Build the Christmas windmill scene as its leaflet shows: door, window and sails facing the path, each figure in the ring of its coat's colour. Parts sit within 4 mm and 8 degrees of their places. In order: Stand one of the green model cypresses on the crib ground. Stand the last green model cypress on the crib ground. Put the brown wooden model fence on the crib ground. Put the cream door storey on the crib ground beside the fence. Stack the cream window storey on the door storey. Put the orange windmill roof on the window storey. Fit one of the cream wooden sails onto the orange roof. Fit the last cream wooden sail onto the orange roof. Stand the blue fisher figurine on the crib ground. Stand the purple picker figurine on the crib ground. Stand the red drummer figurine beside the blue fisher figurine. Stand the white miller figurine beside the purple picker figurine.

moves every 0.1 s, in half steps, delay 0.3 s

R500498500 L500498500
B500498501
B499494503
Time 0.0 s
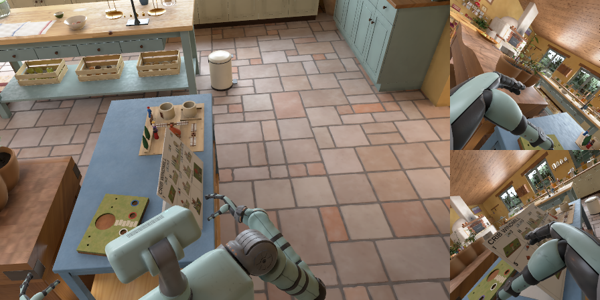C543 R468766451402518491489493599081t513490603i518589604m503590605e552777372 L338756379522509597597502477081t513510603i518411604m503411605e392787280

B499489505
B499484508
B498478511
B498472513
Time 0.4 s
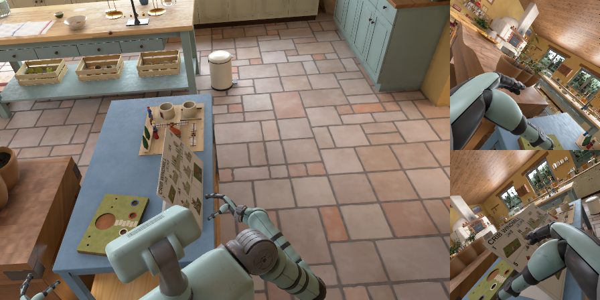C543 R468766452402518490488493599081t513490603i518589604m503590605e554777375 L339756379522509597598502478081t513510603i518411604m503411605e395787281

B498467516
B497463518
B496458520
B496453523
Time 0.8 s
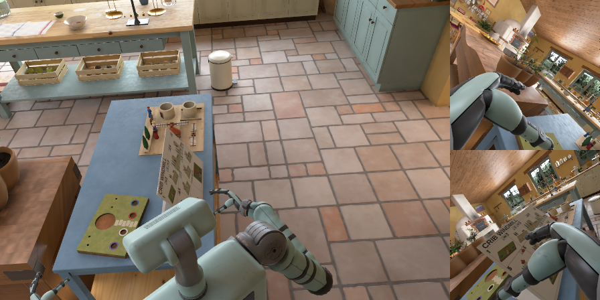C543 R474766459403518486484493599081t513490603i518589604m503590605e562777385 L348756381518509598598502482081t513510603i518411604m503411605e407787285

B497449525
B497445526
B496442528
B496439530
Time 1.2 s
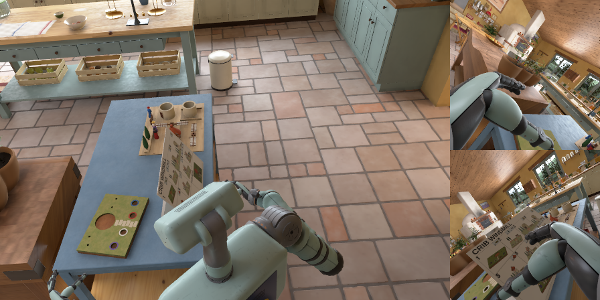C543 R483766471404518479477493597081t513490603i518589604m503590605e576777403 L363756384511509599599502489081t513510603i518411604m503411605e428787292

B496436531
B495434532
B495432533
B496430534
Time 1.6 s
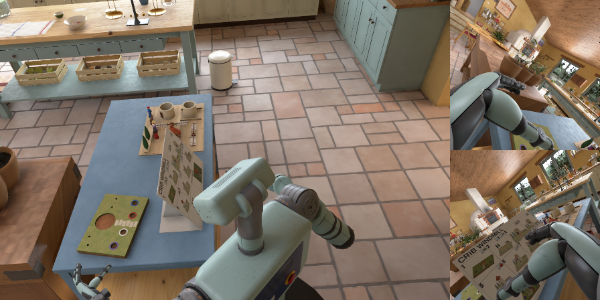C543 R492766486406518471470493595081t513490603i518589604m503590605e588777422 L379756389503509600600502497081t513510603i518411604m503411605e448787301

B496429535
B496428535
B496428535
B495428535
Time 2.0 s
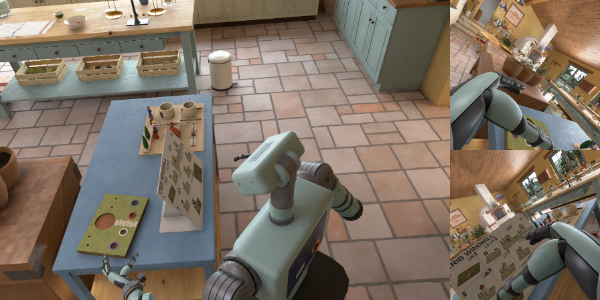C543 R503766508410518460459493591081t513490603i518589604m503590605e607777460 L403756399491509599600502509081t513510603i518411604m503411605e484787322

B495429534
B496431533
B496432533
B496434532
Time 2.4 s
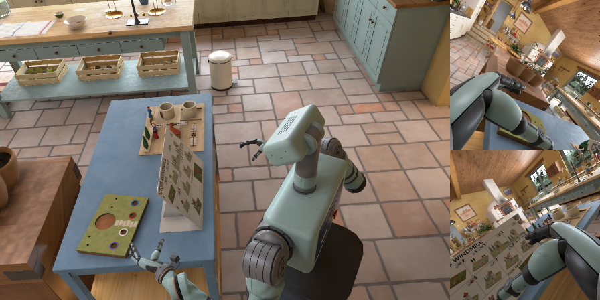C543 R511766530415518451449493586081t513490603i518589604m503590605e620777494 L423756411480509598598503520081t513510603i518411604m503411605e512787343

B496436531
B496439530
B496442528
B496446526
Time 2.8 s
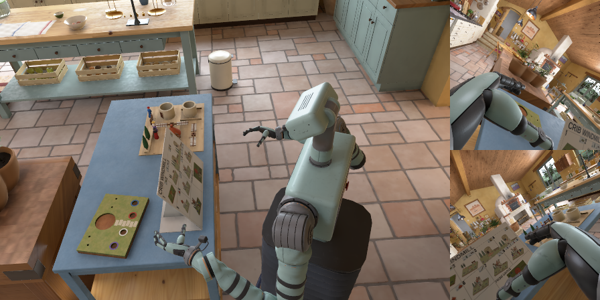C543 R515766549419518443442493581081t513490603i518589604m503590605e626777518 L438756422472509595596503528081t513510603i518411604m503411605e531787360

B496450524
B497454522
B497458521
B497462519
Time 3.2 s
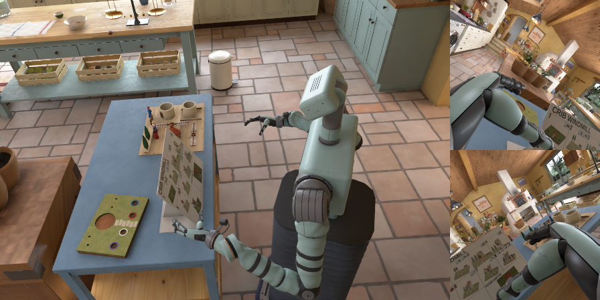C543 R518766567425518437435493576081t513490603i518589604m503590605e631777547 L452756435463510593593503536081t513510603i518411604m503411605e550787381

B498467516
B498473513
B498479510
B499484508
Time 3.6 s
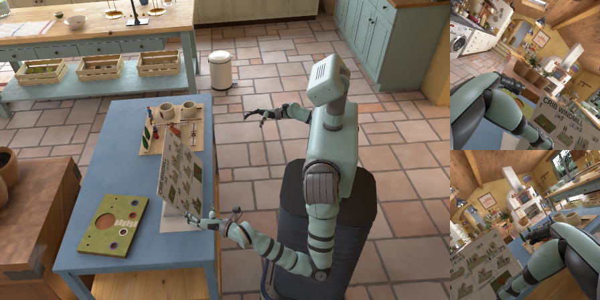C543 R519766580429518432430493571081t513490603i518589604m503590605e633777568 L461756444458510590591503542081t513510603i518411604m503411605e563787397

B499489505
B499494502
hold
hold
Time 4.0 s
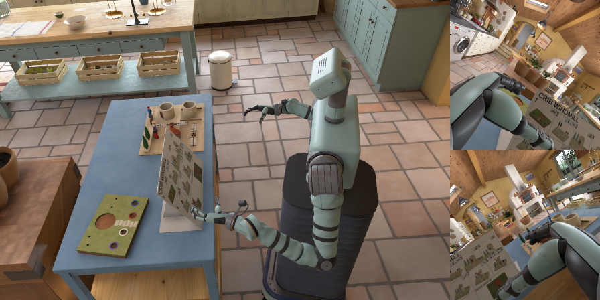C543 R519766587431518430428493569081t513490603i518589604m503590605e634777580 L466756449455510589589503545081t513510603i518411604m503411605e570787407

hold
R501498502
R509500518503504497500e505500495
R523502541511510493500e511500485
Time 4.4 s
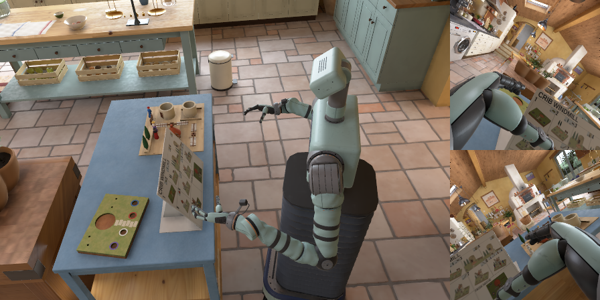C543 R519766587431518430428493569081t513490603i518589604m503590605e634777581 L466756449455509589589502545081t513510603i518411604m503411605e571787407

R539506564516518490500e519498477
R560508588521526484500e525496469
R588512607527532476500e531496461
R620516620529538470500e535492452
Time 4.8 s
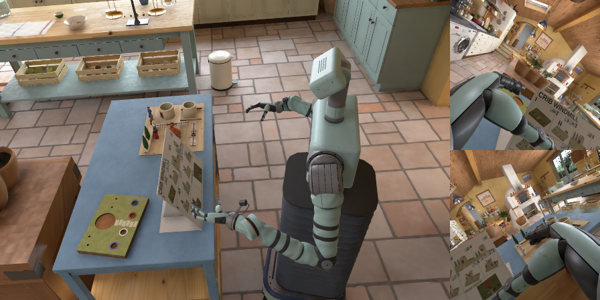C543 R522767594428524435432492573081t513490603i518589604m503590605e635777579 L466756449455509589589502545081t513510603i518411604m503411605e571787407

R657516624529544461500e539490442
R694512619527552452500e539484436
R729506601523556444500e540480432
R755494574520560441500e537476428
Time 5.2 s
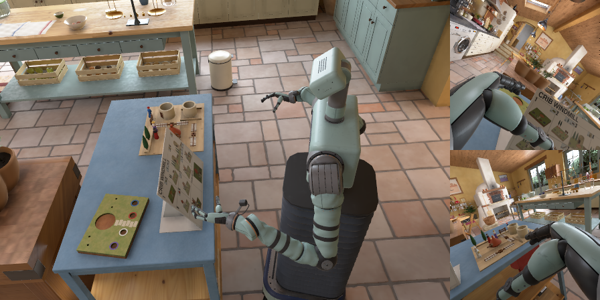C543 R545771619422550462450488586081t513490603i518589604m503590605e642776571 L466756449455509589589502545081t513510603i518411604m503411605e571787407

R769478539515562438500e533474427
R769462502509562438500e529470430
R754450467503560441500e524468432
R724440441498556447500e519470439
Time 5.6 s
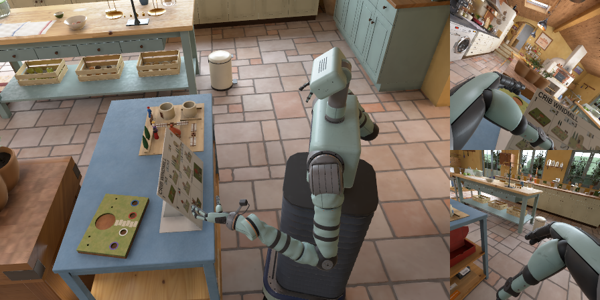C543 R599772640443582503486487598081t513490603i518589604m503590605e651771556 L466756449455509589589502545081t513510603i518411604m503411605e571787407

R688438428499552455500e511474447
R647442429497544464500e509478456
R602452438497532472500e505482472
R560470460497520482500e503488479
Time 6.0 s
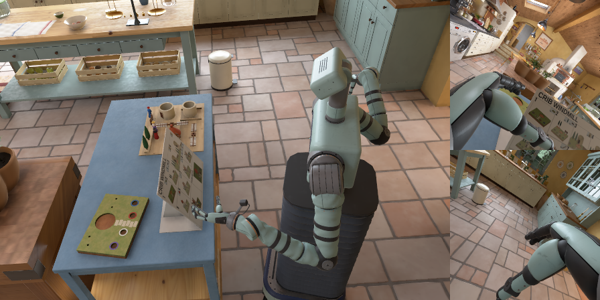C543 R653761632486597520523483596081t513490603i518589604m503590605e656764541 L466756449455509589589503545081t513510603i518411604m503411605e571787407

R525486483498510492500e502494491
hold
hold
hold
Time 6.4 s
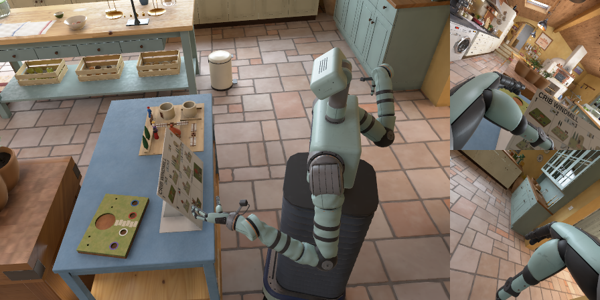C543 R674753620506598520539479590081t513490603i518589604m503590605e657760533 L466756448455509589589502545081t513510603i518411604m503411605e570787407

hold
hold
R498496501
R496494501
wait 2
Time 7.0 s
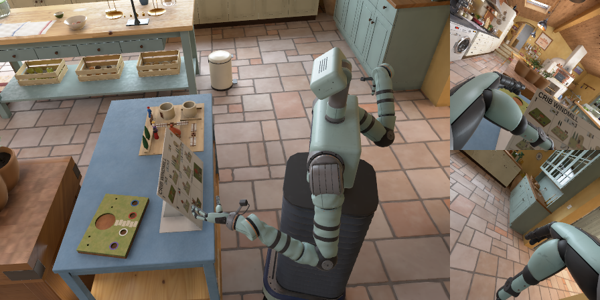C543 R674753620507598519540480590081t513490603i518589604m503590605e658760533 L466756449455509589589502545081t513510603i518411604m503411605e570787407

hold
B500499502
B501498507
B503497514
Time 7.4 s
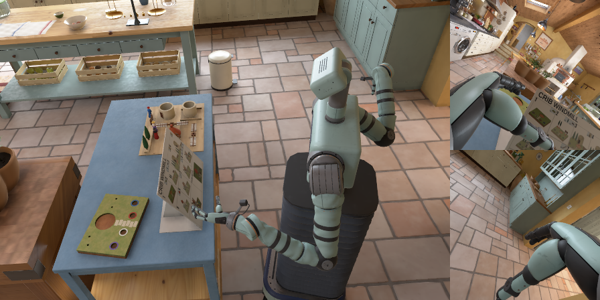C543 R674753620507598519540480590081t513490603i518589604m503590605e658760533 L466756449455509589589502545081t513510603i518411604m503411605e570787407

B504496521
B505495527
B506494533
B507492539
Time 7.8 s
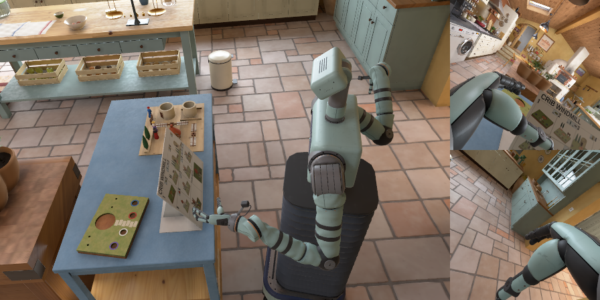C543 R668753625506598520536480591081t513490603i518589604m503590605e655760538 L467756445451509587587502549081t513510603i518411604m503411605e573787408

B508491545
B510491551
B511490556
B511488560
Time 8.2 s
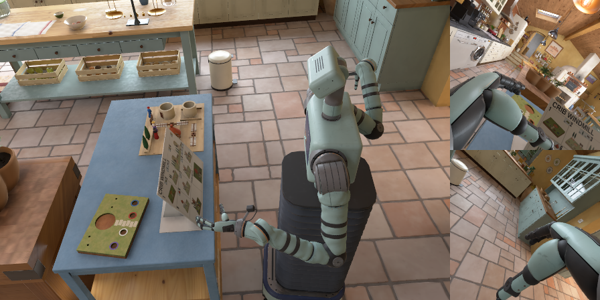C543 R650753637504598520525480595081t513490603i518589604m503590605e647760550 L472756435441509580581502559081t513510603i518411604m503411605e581787411

B512488565
B513487569
B514486572
R496498501 B514486574
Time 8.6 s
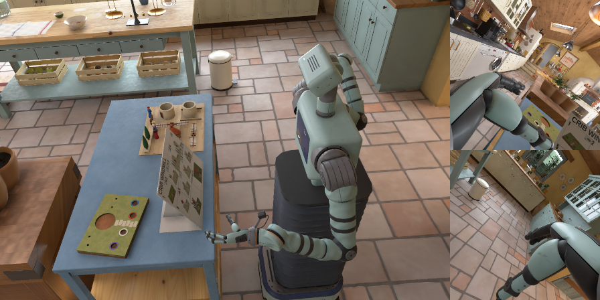C543 R622752651501598520509480597081t513490603i518589604m503590605e637760562 L479756422429509570570502571081t513510603i518411604m503411605e590787415

B515486577
B516485580
B516485581
B516485582
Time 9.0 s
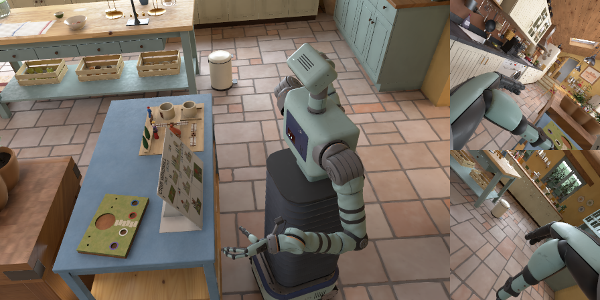C543 R581753662496598520487480597081t513490603i518589604m503590605e615760578 L493756407415509552553503585081t513510603i518411604m503411605e602787425

B516485582
B515485582
B515485581
B516485580
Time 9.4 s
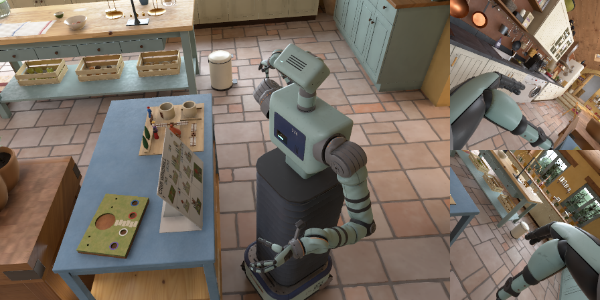C543 R526753662490598518460480589081t513490603i518589604m503590605e580760593 L515756393404509526526503596081t513510603i518411604m503411605e616787443

B515486578
B514486576
B514486573
B514487569
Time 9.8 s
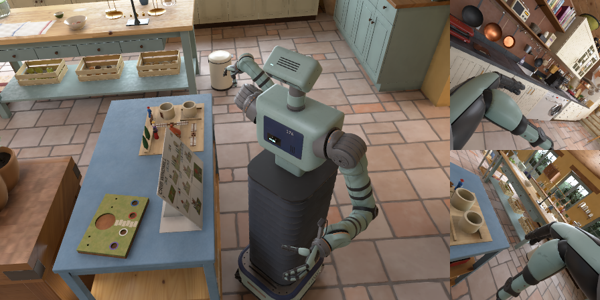C543 R481753650486598515439480577081t513490603i518589604m503590605e550760596 L537756386400509501501503600081t513510603i518411604m503411605e622787460

B513488566
B511488562
B510489557
B510490552
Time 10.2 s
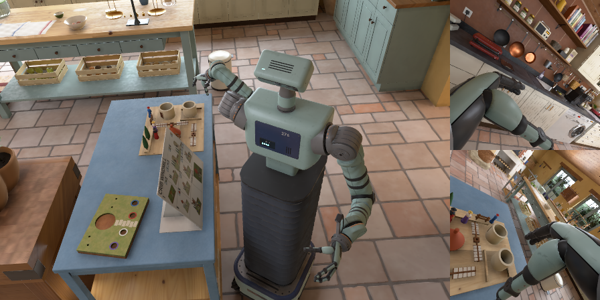C543 R449753633484598512425480563081t513490603i518589604m503590605e530760593 L554756385402509482482503598081t513510603i518411604m503411605e624787471

B509491547
B508492542
B507493535
B505495529
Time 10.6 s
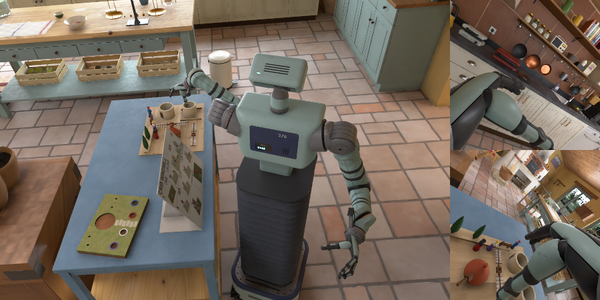C543 R423753613482598509415480549081t513490603i518589604m503590605e509760587 L570756387407509465465503594081t513510603i518411604m503411605e623787484

B504496523
B503497516
B502498510
hold
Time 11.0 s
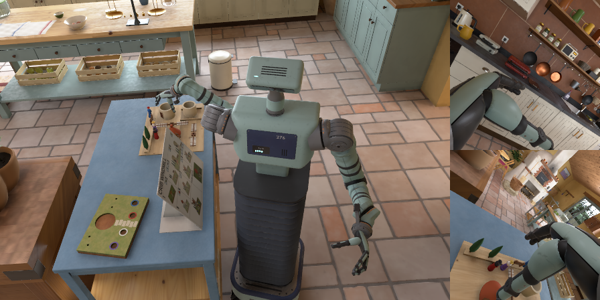C543 R409753598481598507411480540081t513490603i518589604m503590605e497760582 L579756389411510456456502590081t513510603i518411604m503411605e622787492

hold
hold
E498500
E484502
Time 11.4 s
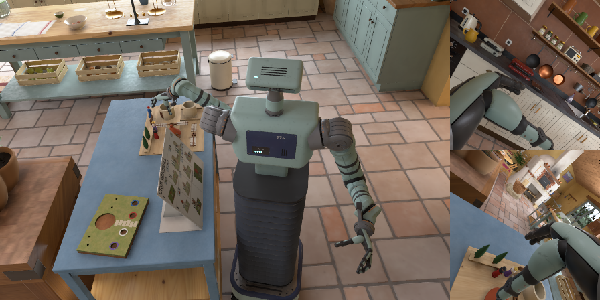C543 R406753594481598507410480538081t513490603i518589604m503590605e493760580 L582756390412509453453502588081t513510603i518411604m503411605e621787495

E458506
E427510
E396513
E372516
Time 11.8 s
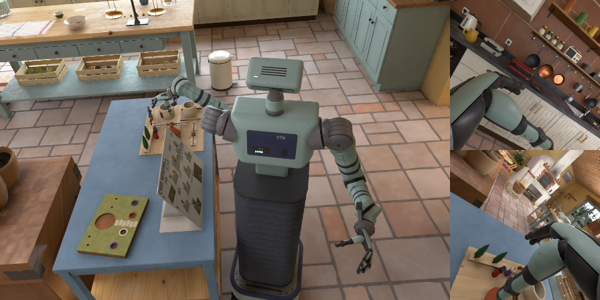C543 R407753594481598507410480538081t513490603i518589604m503590605e493760580 L582756390412509453453502588081t513510603i518411604m503411605e621787495

E355519
E347520
E349520
E361518
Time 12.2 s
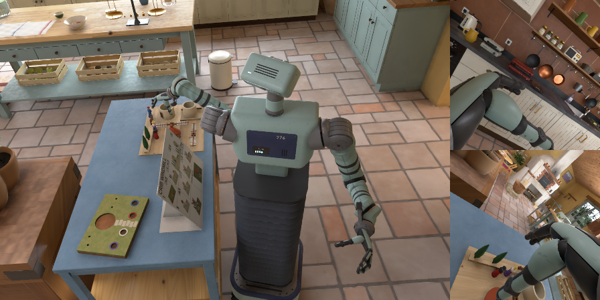C543 R407753594481598507410480538081t513490603i518589604m503590605e493760580 L582756390412509453453502588081t513510603i518411604m503411605e621787495

E382515
E410512
E443508
hold
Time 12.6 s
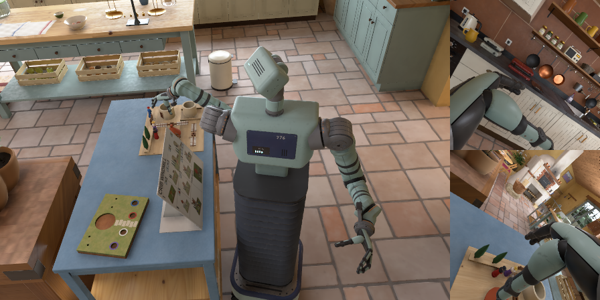C543 R407753594481598507410480538081t513490603i518589604m503590605e493760580 L582756390412509453453502588081t513510603i518411604m503411605e621787495

hold
hold
hold
hold
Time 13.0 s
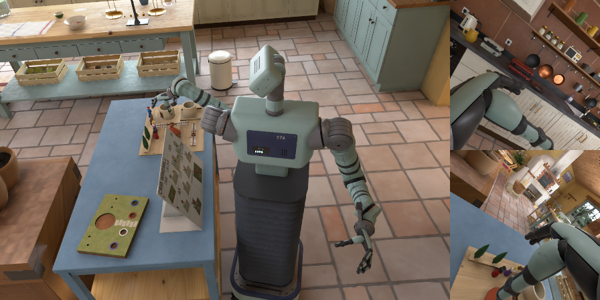C543 R407753594481598507410480538081t513490603i518589604m503590605e493760580 L582756390412509453453502588081t513510603i518411604m503411605e621787495

hold
R490506501t500501500i500499500m500499500e483520489
R482514503500502502500t500504501i500497501e468534481
R478516504502504502500t500516504i500490503m500494501e470532480
R480516504502504502500t500503501i500497501m500496500
R490508501
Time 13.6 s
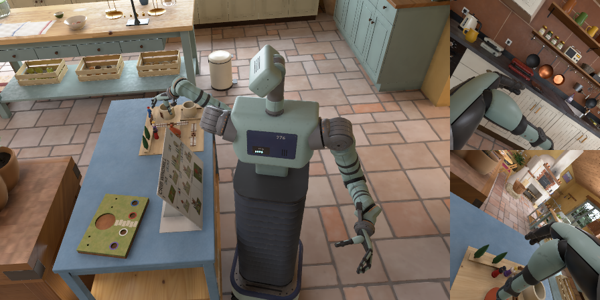C543 R406753595481598507410480538081t513490603i518589604m503590605e492762579 L582756390412509453453502588081t513510603i518411604m503411605e621787495

R498500498
hold
hold
Re508492505
